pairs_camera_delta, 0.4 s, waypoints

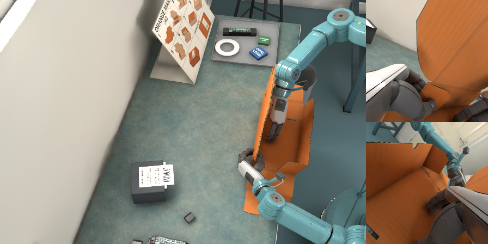R 331 23 1575, -12 57 81, -22 78 -58, 77, tips 14 0 124, 21 93 125, 4 92 125. L 252 108 1484, 38 -56 73, 92 28 -26, 7, tips 16 -39 121, 21 -60 123, 4 -61 124. Base. Camera 2114, -5 -59 -80

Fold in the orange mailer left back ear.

R: position x=+2 y=+6 z=+13 rotation rx=-1.3 ry=+0.3 rz=-0.3 grip=-2 thumb thumb_x=+1 thumb_y=+2 thumb_z=+0 index index_x=+1 index_y=-1 index_z=+0 middle middle_x=+0 middle_y=+0 middle_z=+0 | L: position x=-16 y=+21 z=-14 rotation rx=+0.3 ry=+2.6 rz=+3.8 grip=+5 thumb thumb_x=-1 thumb_y=+3 thumb_z=+1 index index_x=+1 index_y=-2 index_z=+0 middle middle_x=+0 middle_y=-1 middle_z=+0 | base forward=+0 left=+0 turn_left=+0.0
